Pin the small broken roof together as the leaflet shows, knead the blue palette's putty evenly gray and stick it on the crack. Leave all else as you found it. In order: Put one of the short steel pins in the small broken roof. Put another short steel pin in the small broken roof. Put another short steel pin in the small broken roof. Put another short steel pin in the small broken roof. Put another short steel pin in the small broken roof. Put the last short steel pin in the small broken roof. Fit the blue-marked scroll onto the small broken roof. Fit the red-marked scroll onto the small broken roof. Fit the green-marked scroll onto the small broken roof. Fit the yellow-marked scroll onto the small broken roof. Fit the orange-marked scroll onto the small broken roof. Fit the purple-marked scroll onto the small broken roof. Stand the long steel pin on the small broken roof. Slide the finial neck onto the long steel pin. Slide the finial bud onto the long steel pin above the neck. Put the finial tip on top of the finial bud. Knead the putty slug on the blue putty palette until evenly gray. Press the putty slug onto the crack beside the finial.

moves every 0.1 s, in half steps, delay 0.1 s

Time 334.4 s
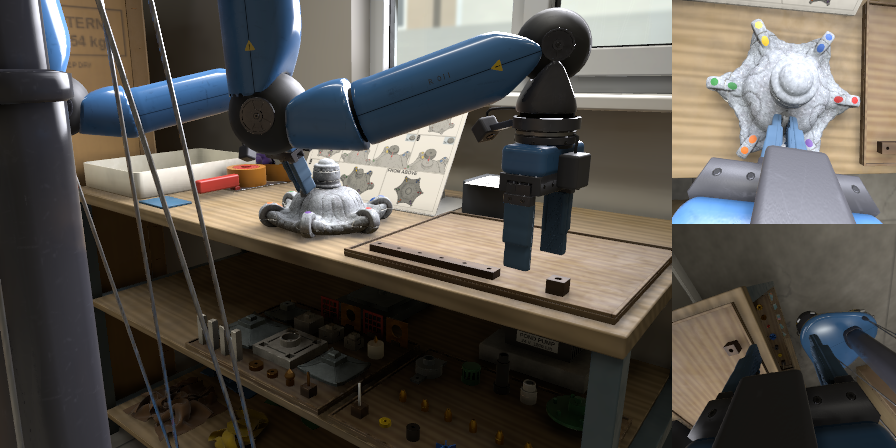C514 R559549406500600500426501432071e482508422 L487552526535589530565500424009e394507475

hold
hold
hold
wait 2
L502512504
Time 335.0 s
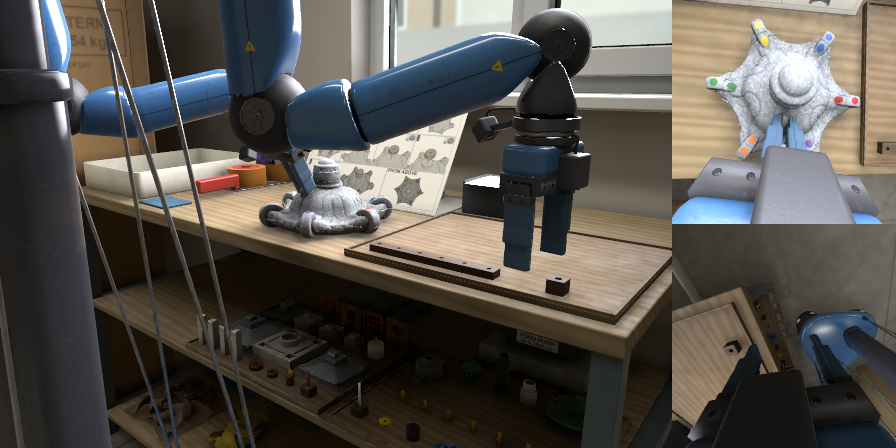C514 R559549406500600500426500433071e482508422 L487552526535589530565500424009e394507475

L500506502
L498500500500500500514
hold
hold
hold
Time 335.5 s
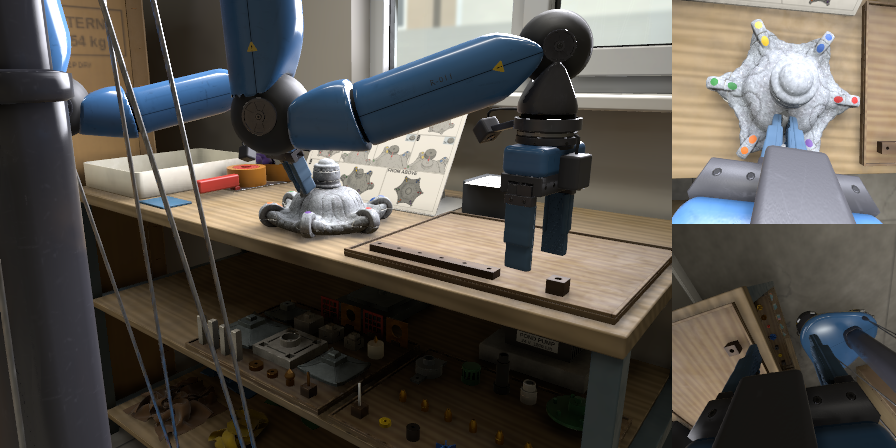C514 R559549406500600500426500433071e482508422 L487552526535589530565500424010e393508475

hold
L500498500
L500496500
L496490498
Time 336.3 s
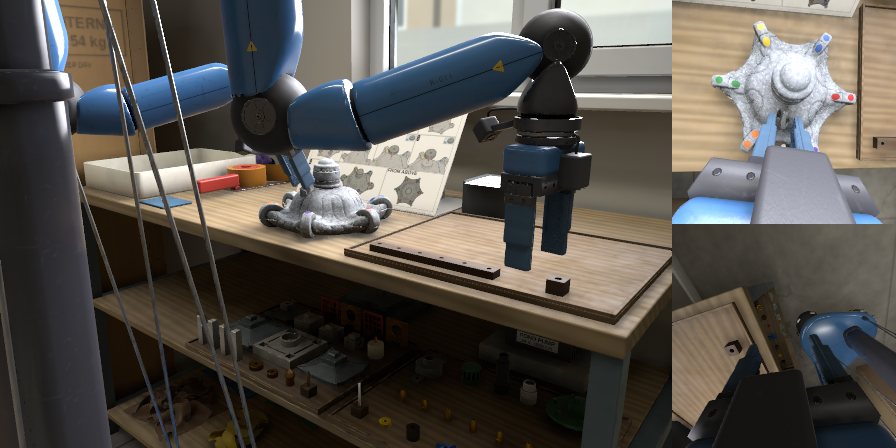C514 R559549406500600500426500433071e482508422 L485548524535589530565500424023e392508474

hold
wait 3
L500500500500500500476
hold
hold
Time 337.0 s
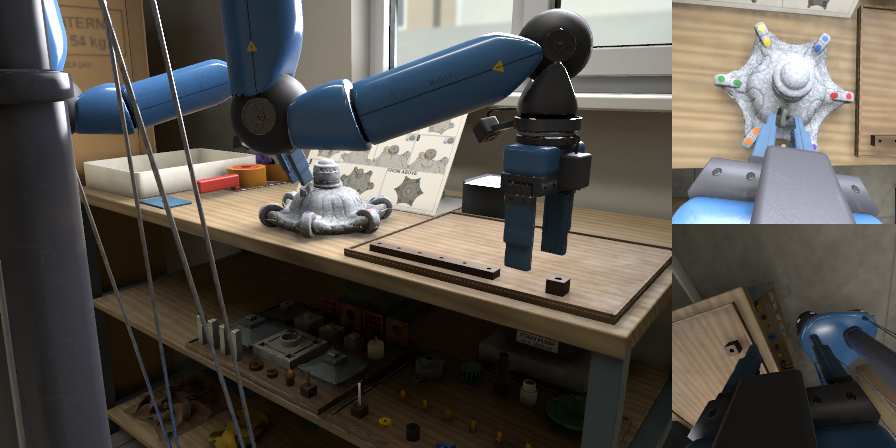C514 R559549406500600500426500433071e482508422 L484547524535589530565500424023e392508474

hold
hold
hold
L502504500
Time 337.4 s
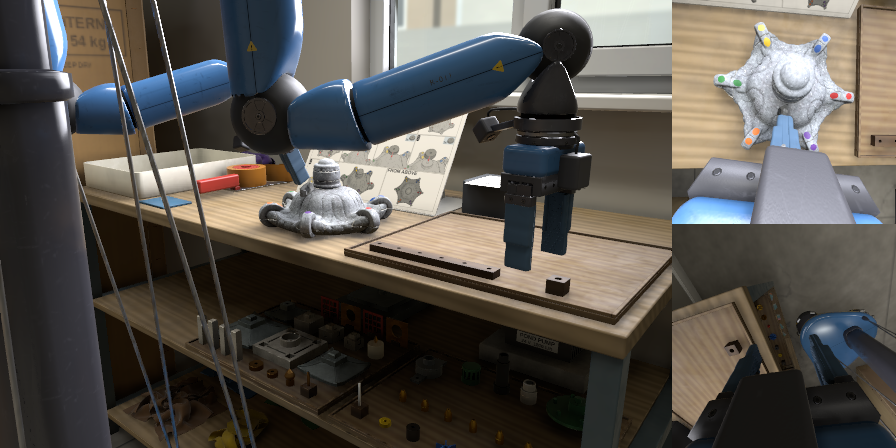C514 R559549406500600500426500433071e482508422 L485547524535589530565500424000e392508474

L506514505
L507520507
L507520507
L505518507
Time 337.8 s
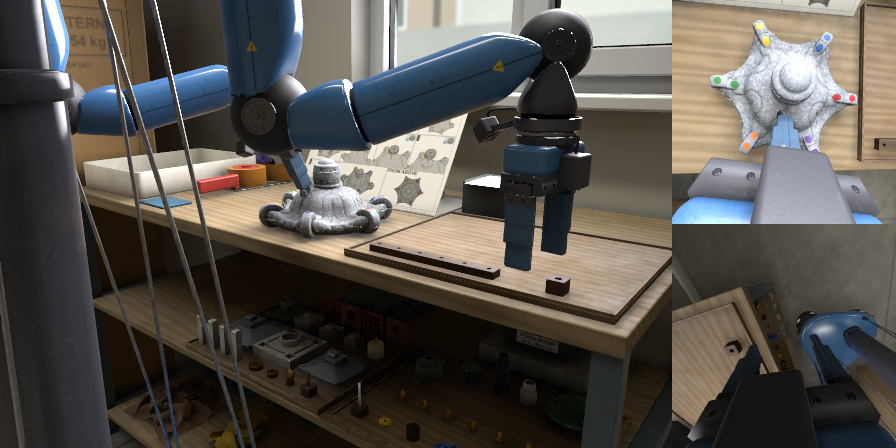C514 R559549406500600500426500433071e482508422 L486550525535589530565500424000e393508474

L505520507
L507522507
L507522507498500502500
hold
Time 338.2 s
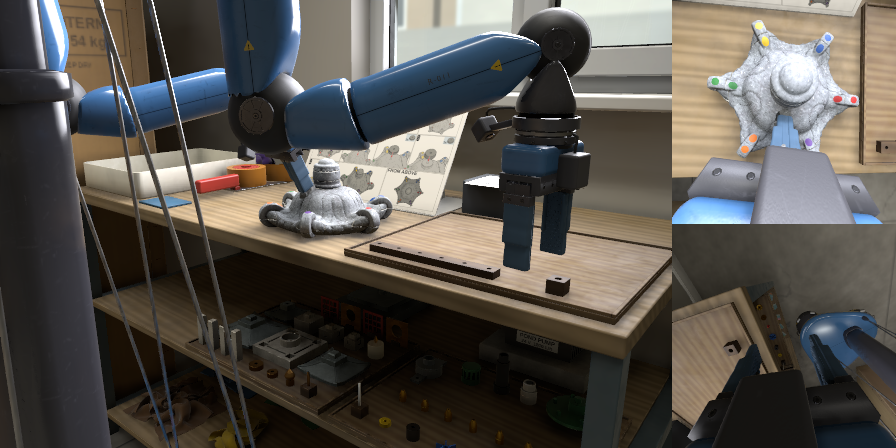C514 R558549406500600500426501432071e482508422 L486551525536588530565500424000e394507475

L505520507
L505520507
hold
L505518507502500498500
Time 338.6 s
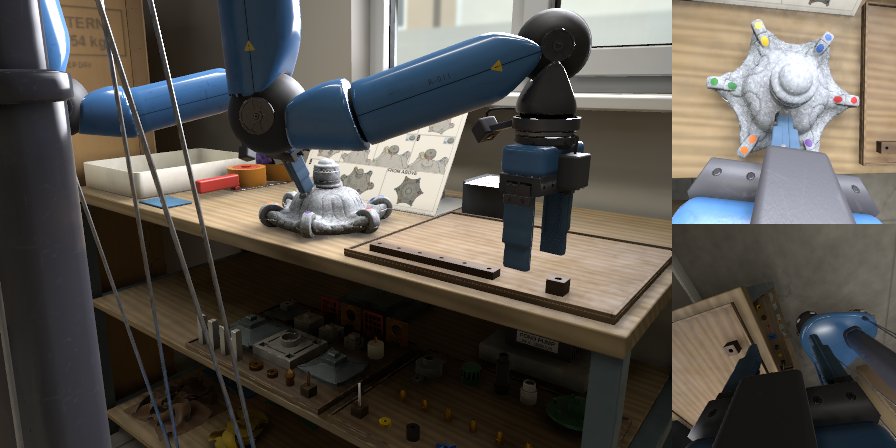C514 R559549406500600500426501433071e482508422 L487552526536588530565500424000e394507475

L505518507507500495500
L503518506509500491500
L503518506509500489500
L505518507511500487500
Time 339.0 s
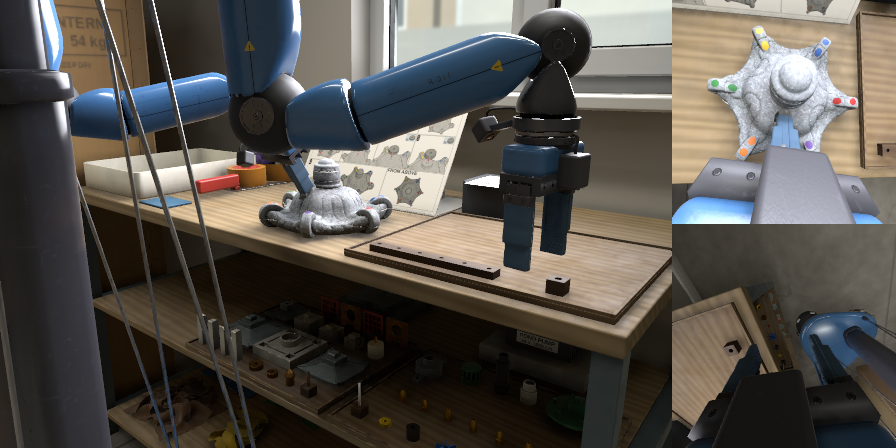C514 R559549406500600500426501433071e482508422 L487552526541584535565500424000e391508473

L505518507511500487500
L505516507509500491500
hold
L505514507
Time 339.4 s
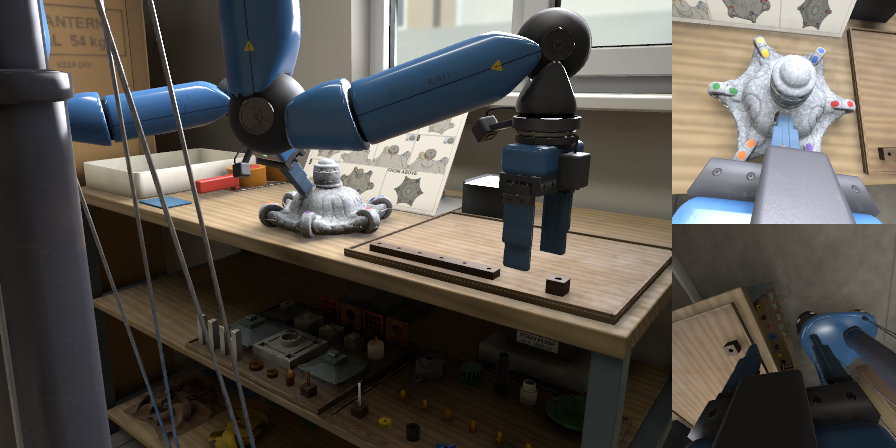C514 R558549406500600500426501433071e482508422 L486552525548578541565500424000e386508471

L502508504498500502500
L500500502493500507500
L498494500489500513500
L494486495487500513525
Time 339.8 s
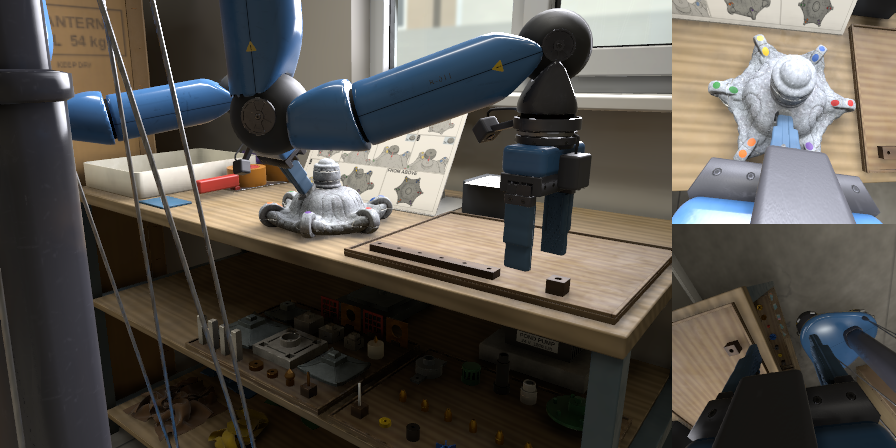C514 R559549406500600500426500433071e482508422 L486551525545581538565500424000e386508471

L491480493489500513500
L491478493491500511540
L495482493491500509540
L496490496493500507540
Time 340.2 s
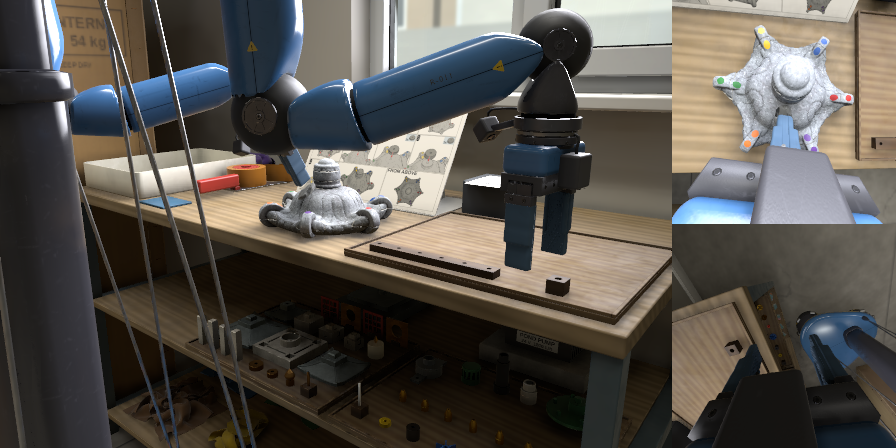C514 R559549406500600500426500433071e483508422 L485547524537587531565500424003e390508473

L498496500498500504540
hold
hold
hold
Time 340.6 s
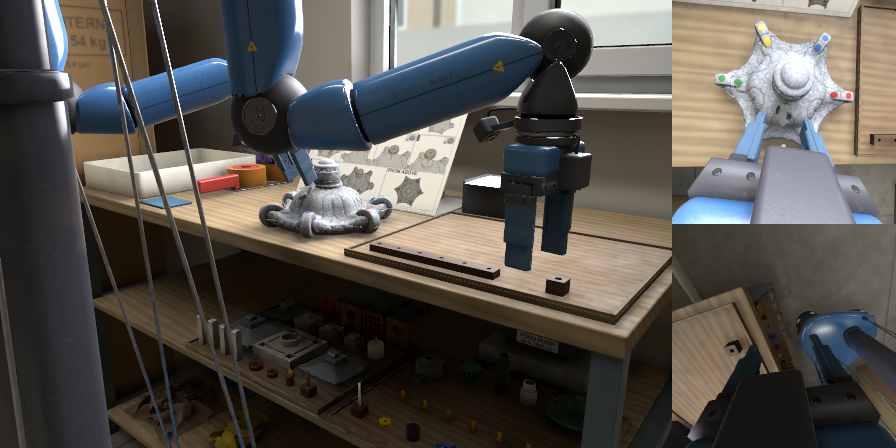C514 R559549406500600500426500433071e482508422 L484547524535589530565500424050e392508474

hold
hold
hold
L506512505500500500494
L509524509500500500489
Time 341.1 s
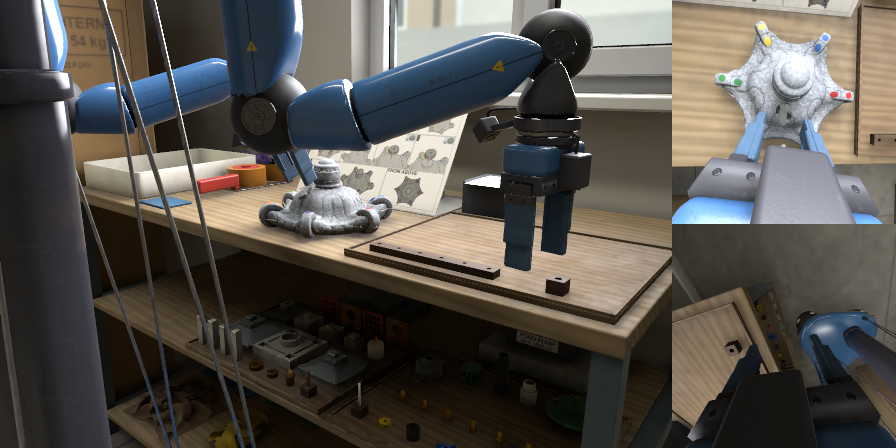C514 R559549406500600500426500433071e482508422 L484547524535589530565500424050e392508474

L511528509
L511526507
L508514505
hold
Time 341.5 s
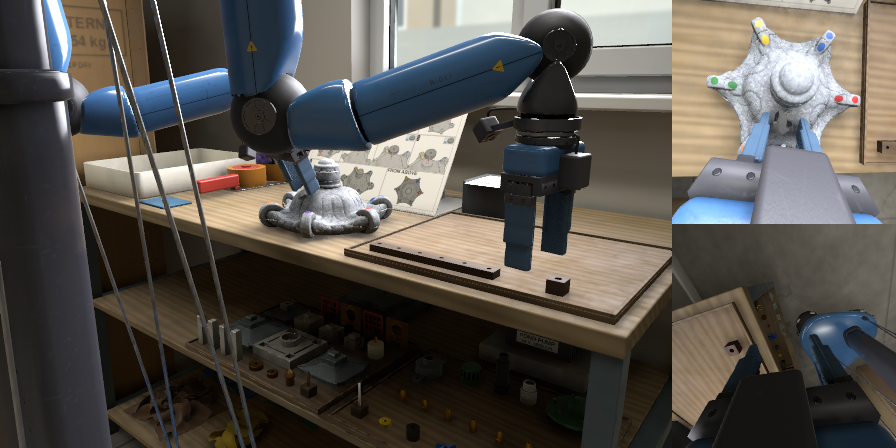C514 R559549406500600500426500433071e482508422 L487553526535589530565500424039e394507475

L498500500
L498500500500500500486
hold
hold
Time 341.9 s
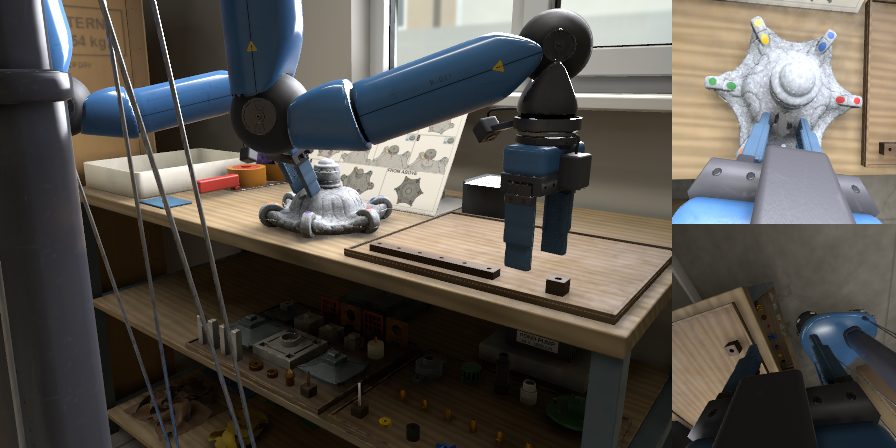C514 R559549406500600500426500433071e482508422 L487553526535589530565500424039e394507475

hold
hold
hold
hold
L502498496
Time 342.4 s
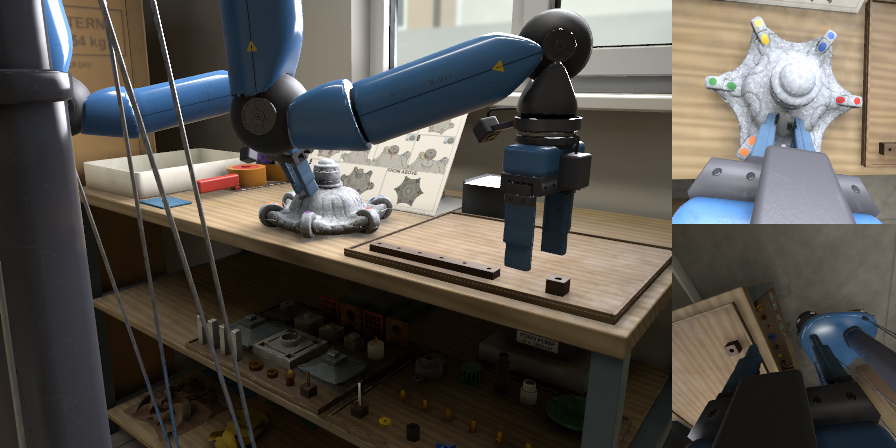C514 R559549406500600500426500433071e482508422 L487553526535589530565500424025e394507475

L505496492
hold
hold
hold
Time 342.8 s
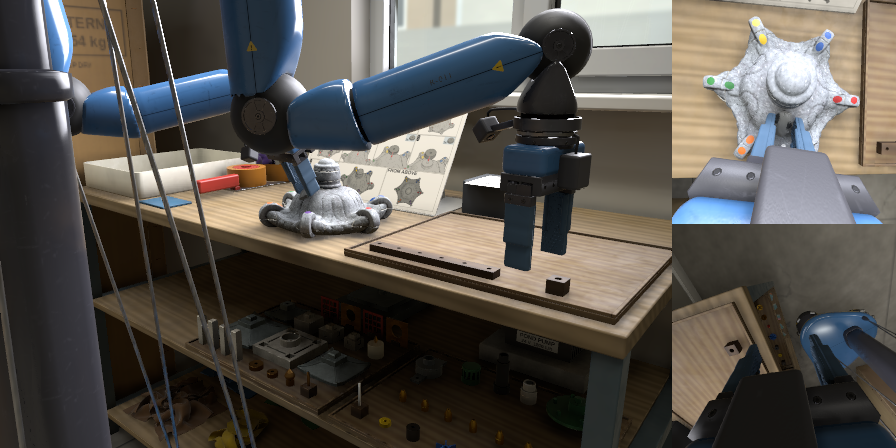C514 R559549406500600500426500433071e482508422 L487552525535589530565500424025e394507475

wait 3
L498502504
L495502506500500498514
L498502504
hold
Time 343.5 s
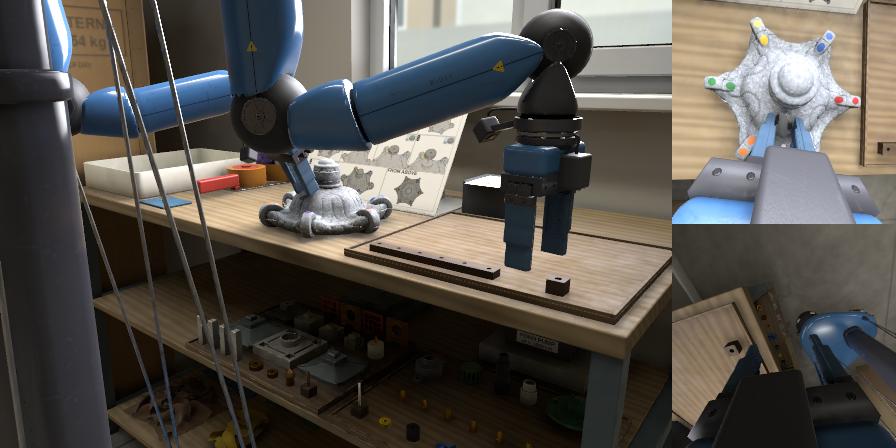C514 R559549406500600500426500433071e482508422 L487553526535589530565500424035e394507475

hold
L498498500500500500506
L494488495
L491476491500500502505
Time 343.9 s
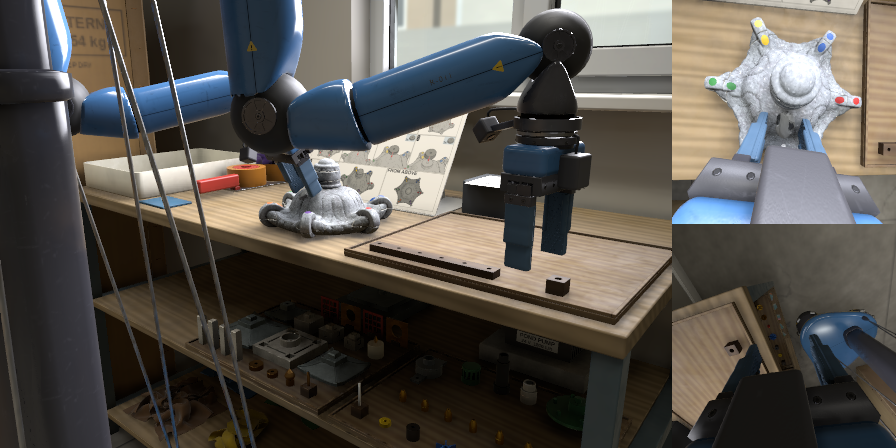C514 R559549406500600500426500433071e482508422 L486553526535589530565500424045e394507475

L489470491
L489474491500500500500
L495486493
L498496498
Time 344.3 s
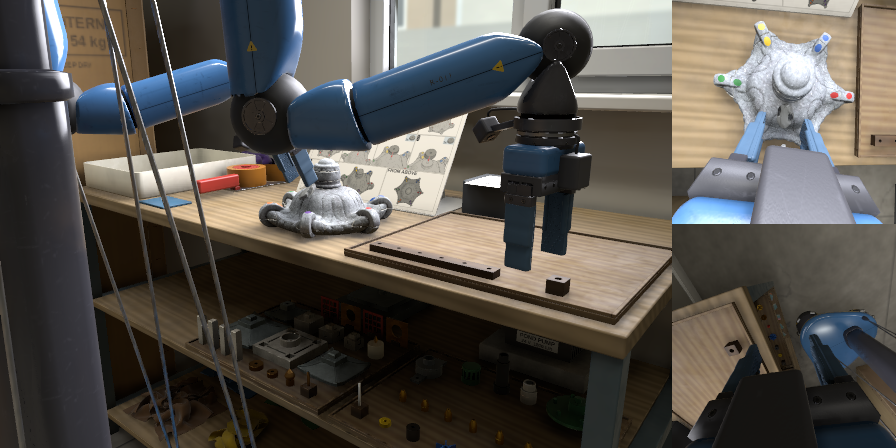C514 R559549406500600500426500433071e482508422 L484547524535589530565500424050e392508474

hold
hold
L500500500500500500460
L500500500500500500460
L500498500500500500460
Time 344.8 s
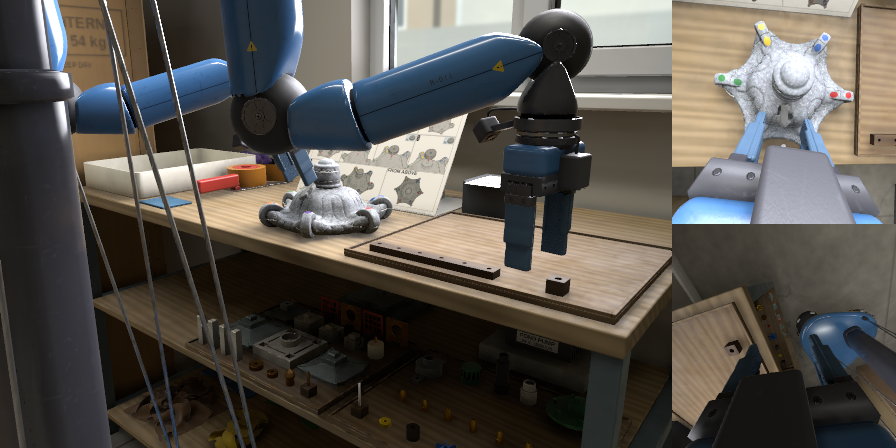C514 R559549406500600500426500433071e482508422 L484547524535589530565500424048e392508474

L500498500500500500460
hold
hold
L500500500
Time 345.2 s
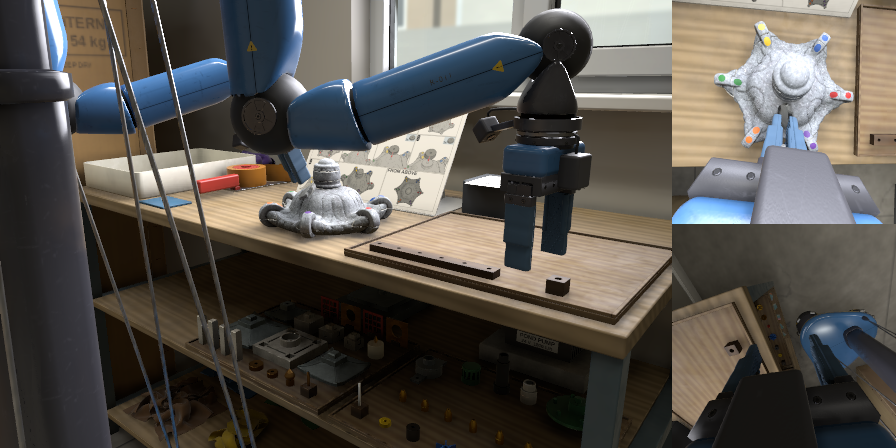C514 R559549406500600500426500433071e482508422 L484547524535589530565500424002e392508474

hold
L500502500
L506512501504500496500
L510522501507500495500
L508524503
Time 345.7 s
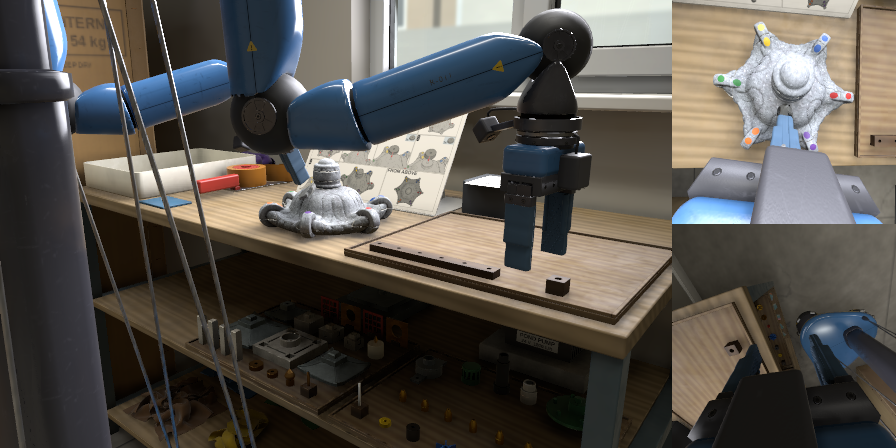C514 R559549406500600500426500433071e482508422 L485548524536588531565500424000e391508474

L507518507500500498500
L507516507
L507514507
L505516507
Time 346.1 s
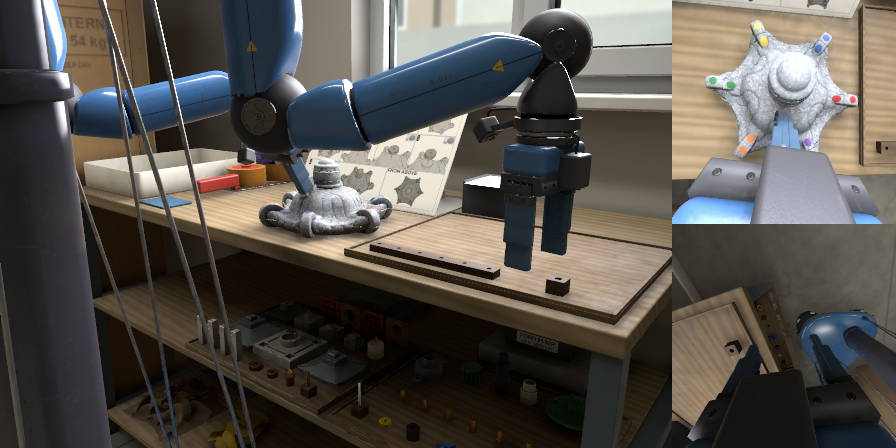C514 R559549406500600500426500433071e482508422 L487552525537587532565500424000e392508474

L507518507
hold
hold
hold
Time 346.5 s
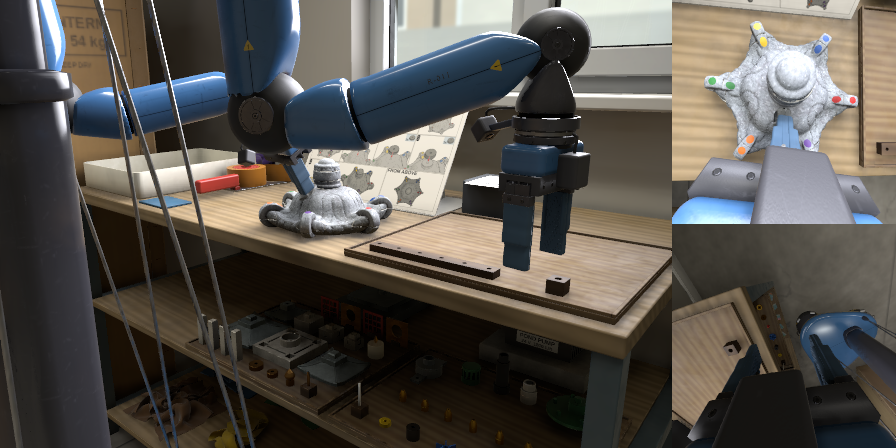C514 R558549406500600500426501432071e482508422 L487552525538587533565500424000e392507474

hold
hold
hold
hold
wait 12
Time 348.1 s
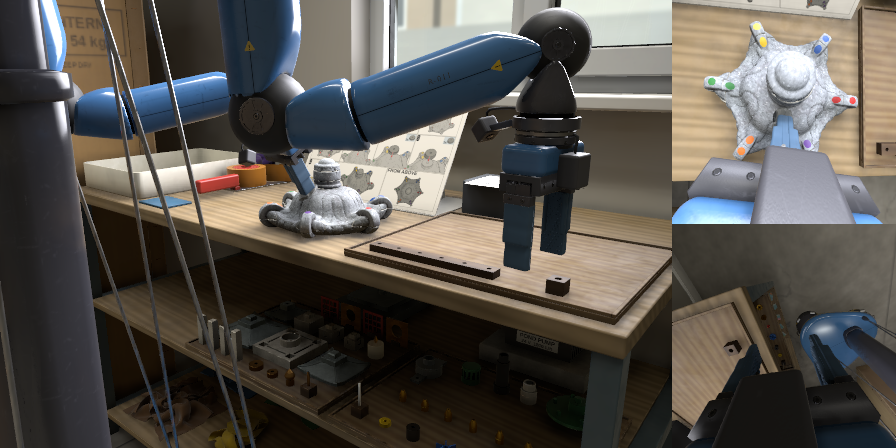C514 R559549406500600500426501433071e482508422 L487552525538587532565500424000e392508474

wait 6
L503516506500500500500
L503516506504500496500
L505516507507500491500
L505516507509500489500
L503516506511500487500
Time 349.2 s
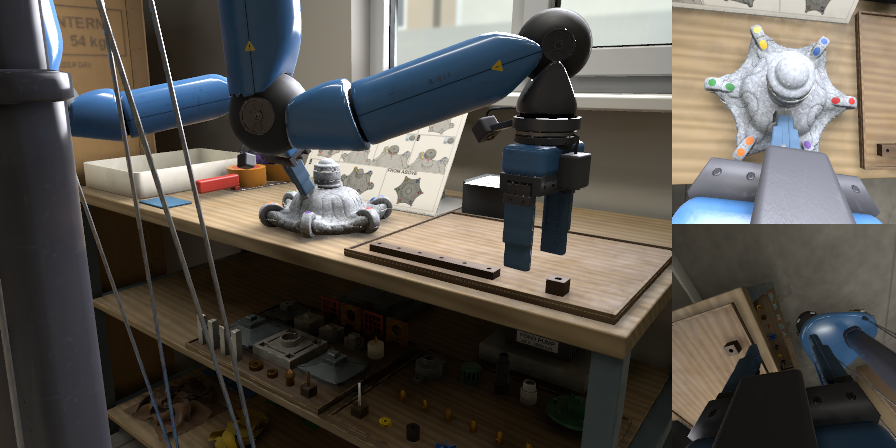C514 R559549406500600500426501433071e482508422 L487552525542583536565500424000e389508472

L505516507511500487500
L505516507511500489500
L505516507507500493500
L505514507
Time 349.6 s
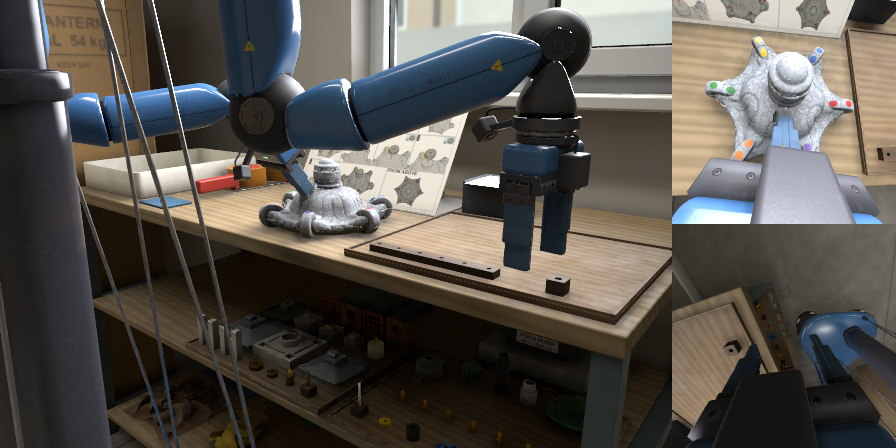C514 R559549406500600500426501433071e482508422 L487552525549576542565500424000e384508470

L504508504498500502500
L500502502495500506500
L498494500493500509500
L494488497489500513525
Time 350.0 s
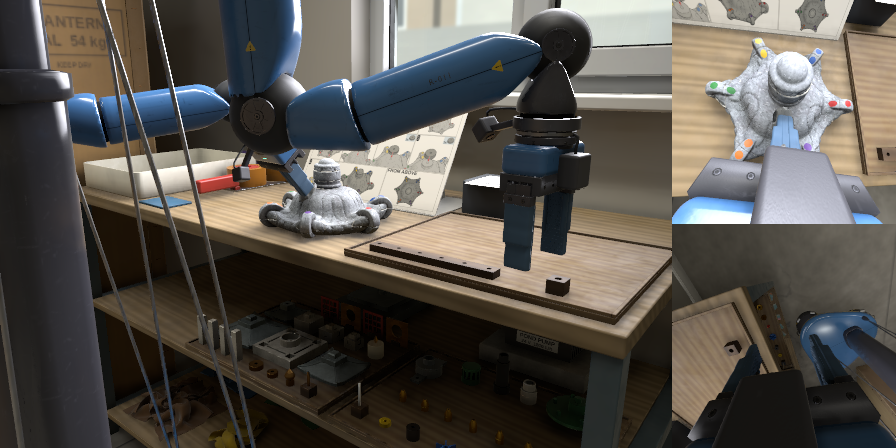C514 R559549406500600500426500433071e482508422 L487552525549577542565500424000e384508470

L491482493489500515500
L491480491489500513540
L493482491491500509540
L494486495493500507540
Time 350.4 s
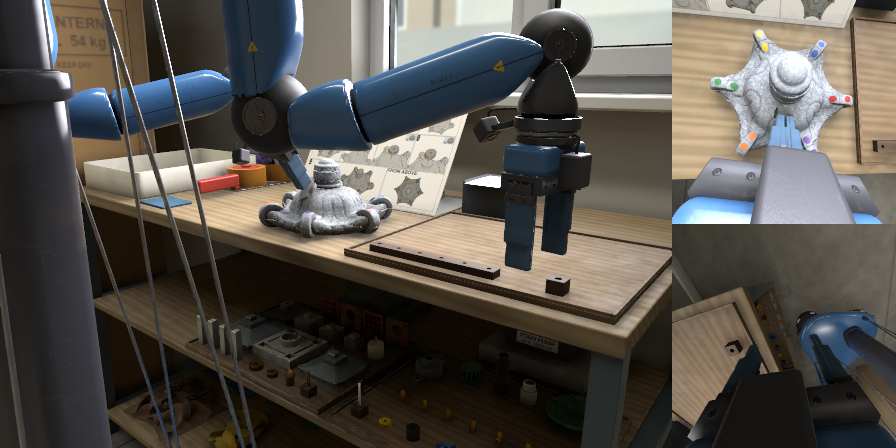C514 R559549406500600500426500433071e483508422 L485549524541584535565500424009e388508472

L498492498495500506527
hold
hold
hold
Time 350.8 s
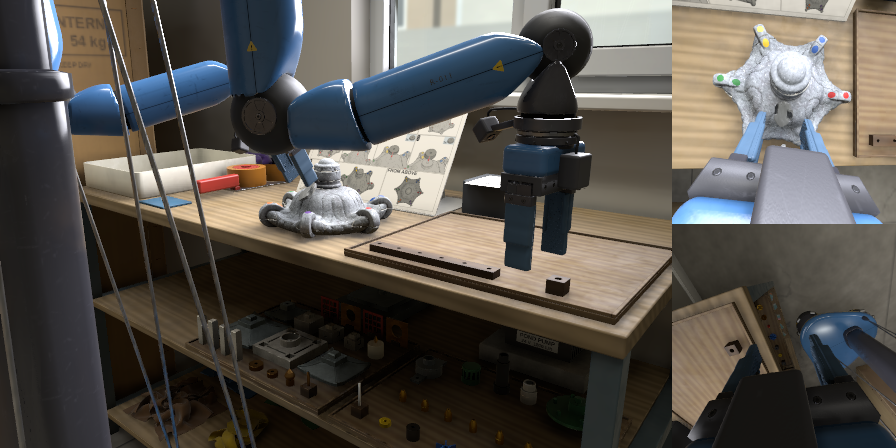C514 R559549406500600500426500433071e482508422 L484547523537587532565500424050e390508473

L501514506502500498500
L505526514502500496500
L505528514
L505524512
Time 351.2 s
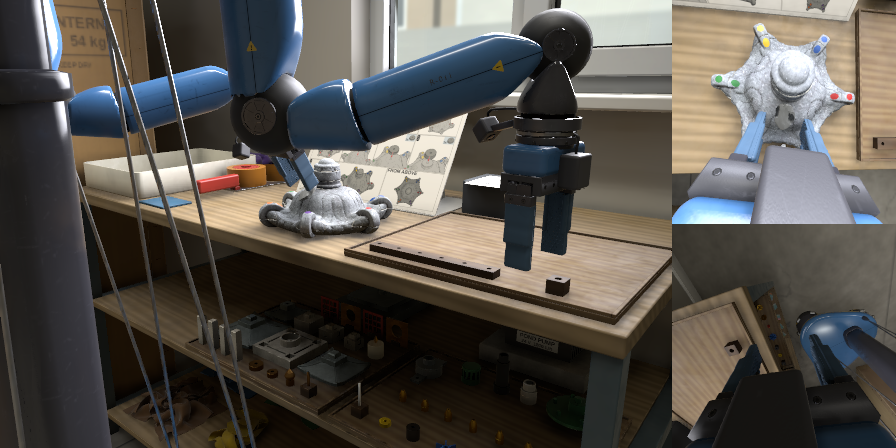C514 R559549406500600500426500433071e482508422 L485550524538586533565500424050e390508473

L503516510
L499506508
L495500506
L496498504
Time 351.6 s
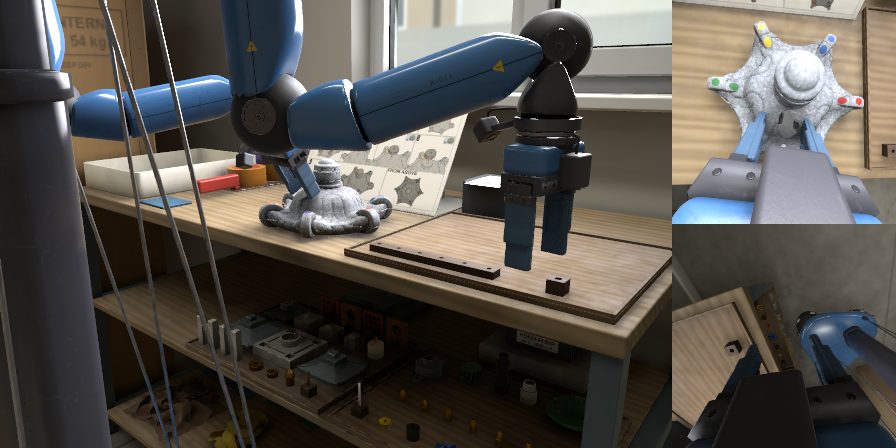C514 R559549406500600500426500433071e482508422 L486554527539586533565500424050e390508473

hold
hold
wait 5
L498500502
hold
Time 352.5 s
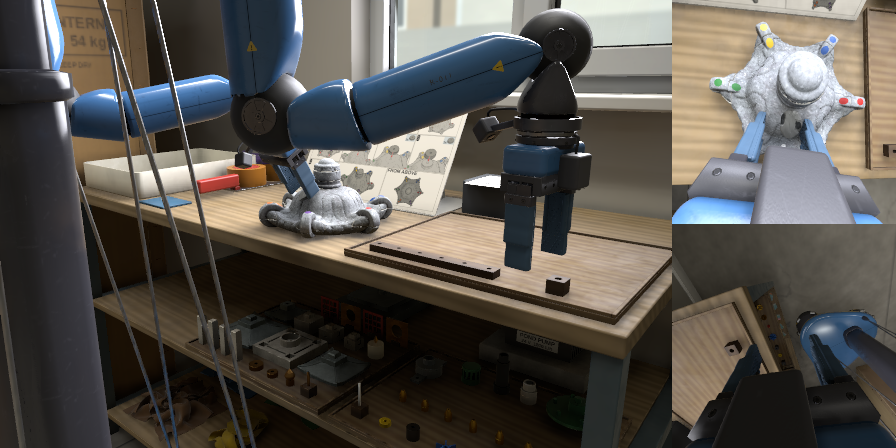C514 R559549406500600500426500433071e482508422 L485553527539586533565500424050e390508473

L498500502
hold
hold
L503496494
L503492488
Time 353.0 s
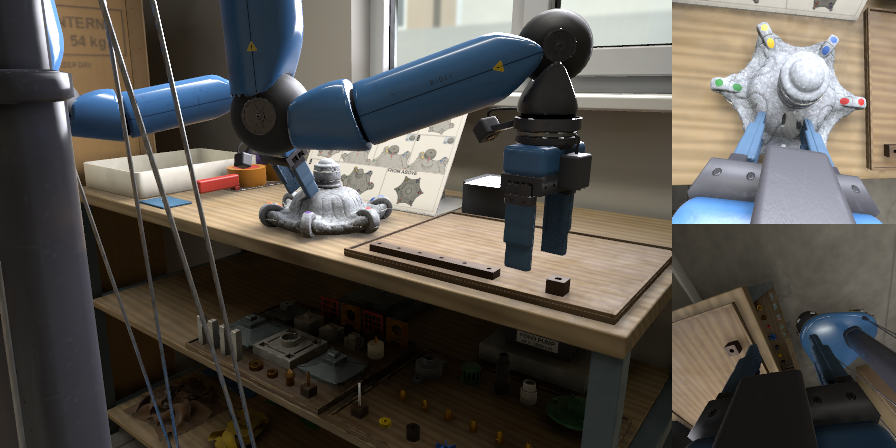C514 R559549406500600500426500433071e482508422 L485553528539586533565500424050e390508473

L499484486
L495478484
L495476486
L495482490
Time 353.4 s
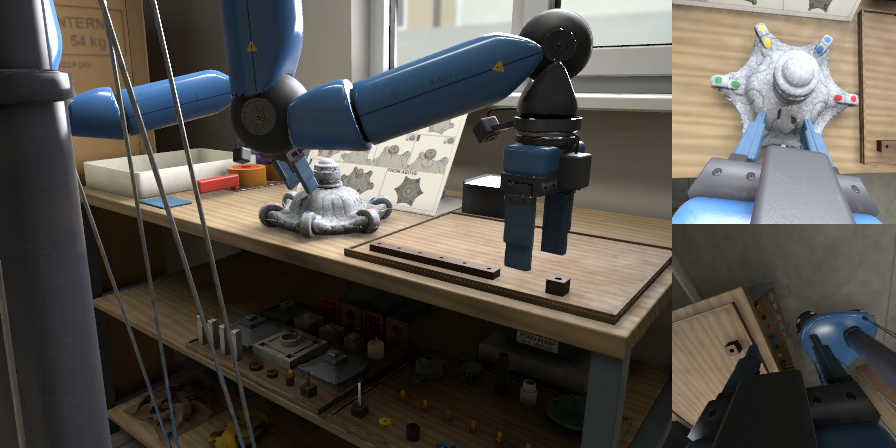C514 R559549406500600500426500433071e482508422 L485550525539586533565500424050e389508473

L497490494
hold
hold
hold
L484490499495500508503
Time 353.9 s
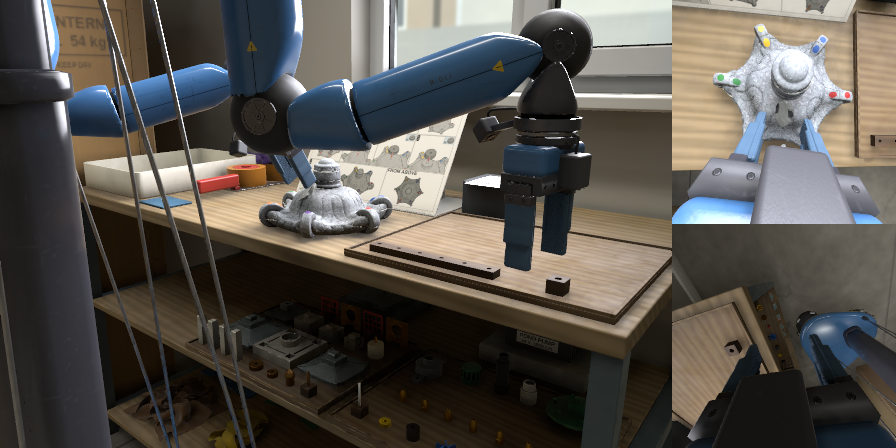C514 R559549406500600500426500433071e482508422 L484548523539586533565500424050e388508472

L464476499487500515510
L442462499478500524500
L424452499473500534517
L416446499471500536500
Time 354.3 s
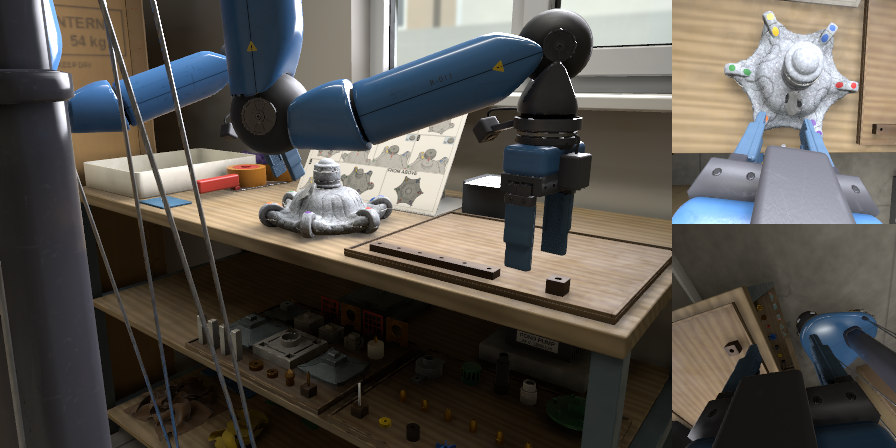C514 R559549406500600500426500433071e482508422 L474541523526594522565500424054e392508475

L418446499473500530509
L438456501
L460470500498500500500
L478486500
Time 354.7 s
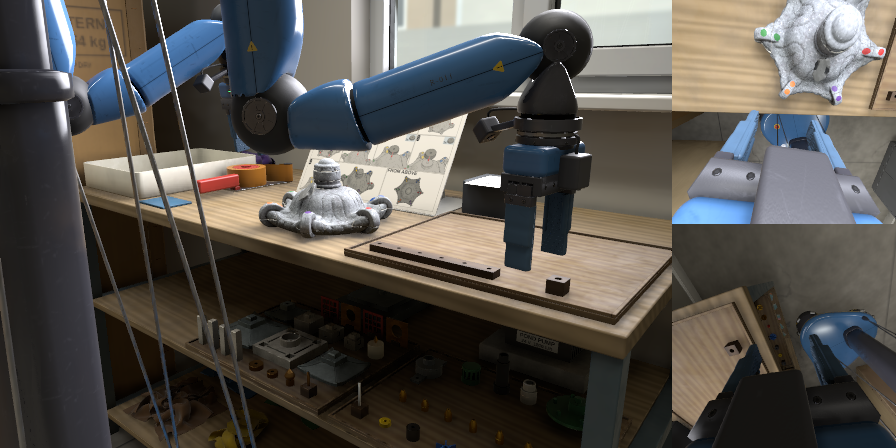C514 R559550406500600500426500433071e482508422 L459531523511599508565499424070e393507476

hold
hold
L502500500
hold
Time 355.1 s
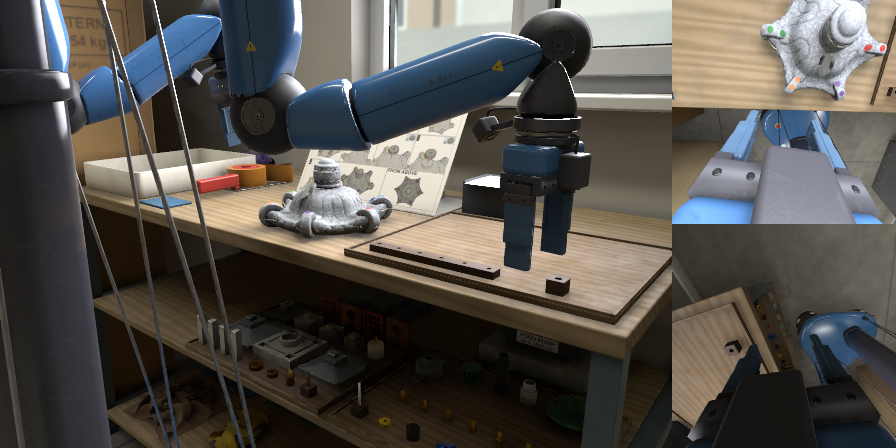C514 R559549406500600500426500433071e482508422 L457530523512599509565499424070e392507476

hold
hold
hold
hold
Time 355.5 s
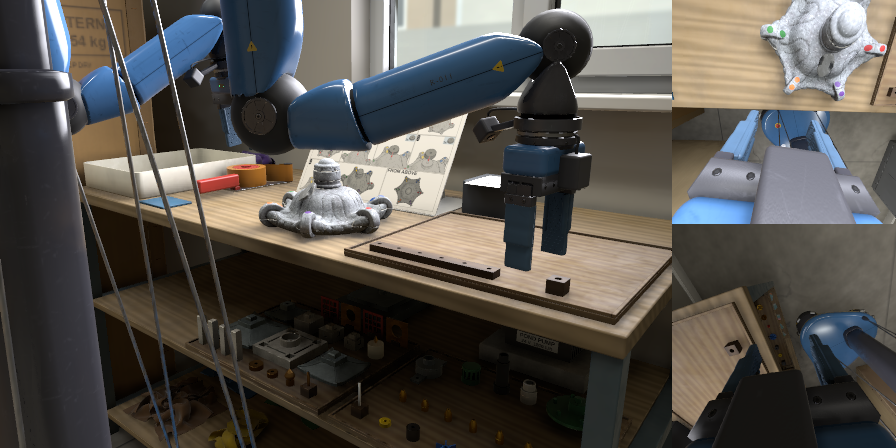C514 R559549406500600500426500433071e482508422 L457530523512599509565499424070e392507476

hold
hold
hold
hold
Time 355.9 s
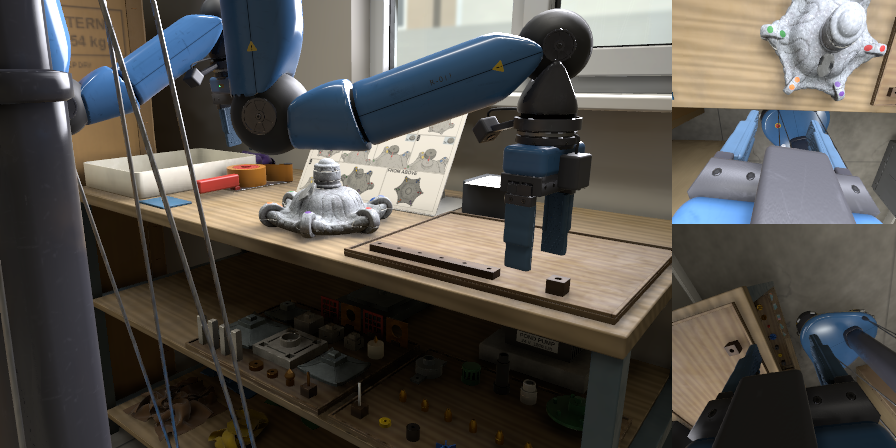C514 R559549406500600500426500433071e482508422 L458530523512599509565499424070e392507476

hold
hold
hold
hold
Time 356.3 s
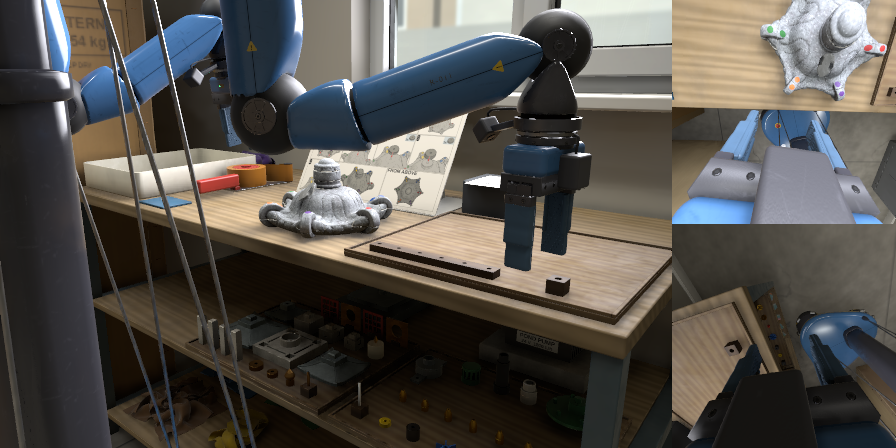C514 R559549406500600500426500433071e482508422 L457530523512599509565499424070e392507476

done
